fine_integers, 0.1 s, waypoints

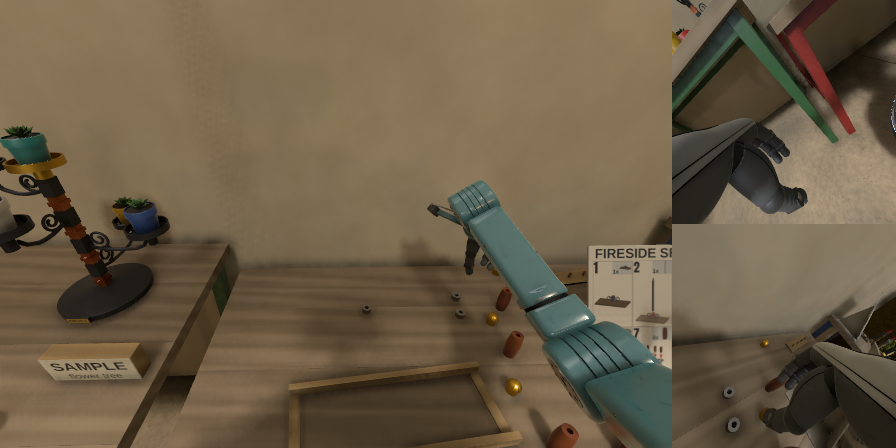R 644 -483 781, 0 -1 -100, 20 -98 1, 40, tips 15 19 124, 21 74 126, 4 75 125. L 95 420 483, 0 0 -100, -100 0 0, 49, tips 15 -15 124, 21 -79 126, 4 -79 125. Base. Head -15 31. Camera 242 -24 1199, 83 -23 -51, -26 -96 0
64375,-48298,78091,31151,3159,-32,4021,1521,1936,12424,2122,7439,12557,368,7475,12491,9481,41956,48276,22229,-22164,46,4946,1517,-1470,12418,2104,-7910,12556,416,-7921,12537,0,0,0,-2671,5373

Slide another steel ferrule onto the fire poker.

64152,-47136,69901,31372,1656,14,4028,1558,1929,12426,2119,7445,12554,371,7482,12487,9480,41952,48270,22245,-22165,41,4942,1529,-1417,12418,2101,-7919,12554,420,-7927,12533,24,-15,7,-2533,5451
